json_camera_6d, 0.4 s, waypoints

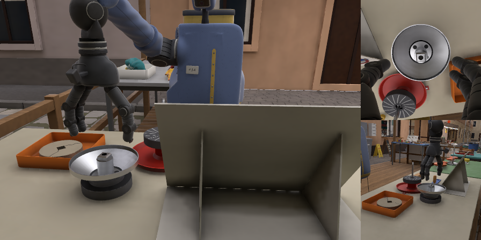R -189 24 635, 0 95 32, -93 -11 34, 121, tips 0 -72 177, 15 71 178, -15 72 178. Base. Camera 1185, 0 -95 -32
{"arm": {"position": [-0.189, 0.024, 0.635], "rotation": [-0.357, 0.299, -0.885, -0.934, -0.111, 0.340], "gripper": 0.121, "thumb": [0.000, -0.072, 0.177], "index": [0.015, 0.071, 0.178], "middle": [-0.015, 0.072, 0.178]}, "base": [0.000, 0.000, 0.000]}

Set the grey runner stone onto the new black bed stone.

{"arm": {"position": [-0.189, 0.041, 0.641], "rotation": [-0.357, 0.299, -0.885, -0.934, -0.111, 0.340], "gripper": 0.095, "thumb": [0.000, -0.063, 0.177], "index": [0.015, 0.052, 0.178], "middle": [-0.015, 0.053, 0.178]}, "base": [0.000, 0.000, 0.000]}
